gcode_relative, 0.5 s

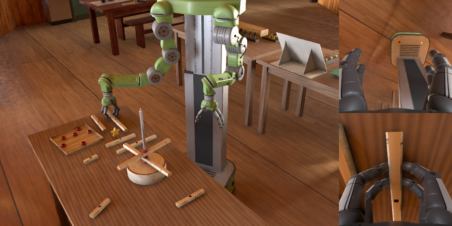R 308 -498 19, 0 0 -100, -87 50 0, 19, tips 18 -18 145, 18 18 145, -18 18 145, -18 -18 145. L 252 172 90, 0 0 -100, 0 -100 0, 126, tips 18 74 147, 18 -74 147, -18 -74 147, -18 74 147. Base. Camera 1889 825 1131, -76 -43 -48, -46 89 -6

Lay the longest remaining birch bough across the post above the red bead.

T1 G91 G1 X39.3 Y31.4 Z68.8 A0.1 B0.4 C0.7 S4.4
